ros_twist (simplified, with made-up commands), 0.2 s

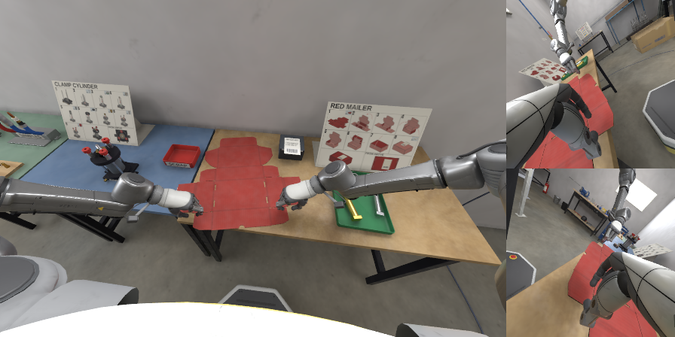R 468 -90 35, -3 17 -99, -18 97 17, 15, tips 16 28 122, 18 72 124, 7 47 80, -11 43 72. L 402 269 35, 3 -17 -98, -18 97 -18, 15, tips 16 -28 123, 18 -72 124, 6 -47 80, -11 -44 71. Base. Head 6 50. Camera 133 10 670, 64 7 -77, 11 -99 0

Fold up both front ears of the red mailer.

right_twist: {linear: {x: -0.002, y: -0.001, z: 0.001}, angular: {x: 0.00, y: 0.00, z: 0.00}}
right_gripper: {position: 0.009}
right_thumb: {thumb_x: 0.000, thumb_y: 0.013, thumb_z: -0.005}
right_index: {index_x: 0.003, index_y: -0.016, index_z: -0.005}
right_middle: {middle_x: 0.000, middle_y: 0.000, middle_z: -0.008}
right_ring: {ring_x: 0.000, ring_y: 0.000, ring_z: -0.005}
left_twist: {linear: {x: 0.000, y: 0.000, z: 0.000}, angular: {x: 0.00, y: 0.00, z: 0.00}}
left_gripper: {position: 0.011}
left_thumb: {thumb_x: 0.003, thumb_y: -0.011, thumb_z: -0.005}
left_index: {index_x: 0.001, index_y: 0.011, index_z: -0.005}
left_middle: {middle_x: 0.000, middle_y: 0.001, middle_z: -0.005}
left_ring: {ring_x: 0.000, ring_y: 0.000, ring_z: 0.000}
cmd_vel: {linear: {x: 0.000, y: 0.000}, angular: {z: 0.00}}
head: {pan: 0.00, tilt: 0.00}
